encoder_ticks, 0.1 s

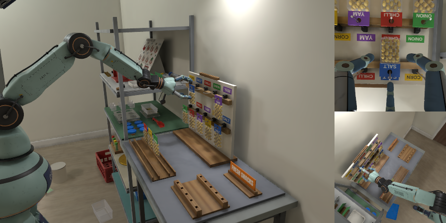R joints -12 43 79 40 -19 -96, 811 123 307, 93 -1 -37, 19 88 44, 89, tips 0 -49 147, 43 25 147, -51 30 147. Torso joints 312. Base. Camera 224 -1073 636, 35 88 -31, 93 -38 -4
1909,2543,2947,2504,1827,954,89,0,-49,147,43,25,147,-51,30,147,312,0,0,2048

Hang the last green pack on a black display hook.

1904,2481,3077,2419,1771,1049,89,0,-50,147,42,25,147,-51,30,147,312,0,0,2048
